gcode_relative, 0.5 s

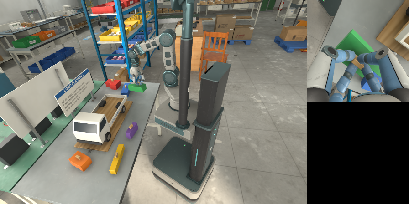R 465 -9 174, 1 0 -100, 97 24 1, 23, tips 0 -21 156, 12 0 152, 0 21 156, -13 0 153. Base. Camera -389 789 848, 53 -59 -61, -79 -61 -8

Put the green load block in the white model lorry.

G91 G1 X-4.3 Y135.4 Z20.9 A-0.1 B-0.2 C-36.5 S8.7
